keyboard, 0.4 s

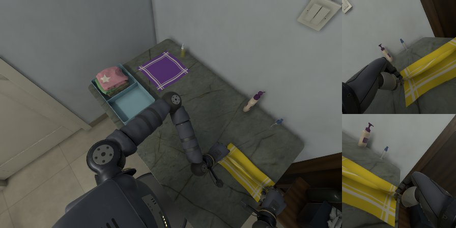R 441 832 0, 28 89 37, 68 -45 58, 0, tips 16 38 123, 17 52 124, 6 45 63, -10 43 56, -22 41 51. L 268 832 174, 41 89 21, -68 45 -57, 0, tips 15 -39 125, 16 -53 126, 6 -45 63, -10 -42 56, -22 -41 51. Base. Camera 876, -2 90 44, 100 2 0

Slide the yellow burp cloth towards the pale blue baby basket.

R> a4 f8 s5 q1 L> a6 f8 s7 q1
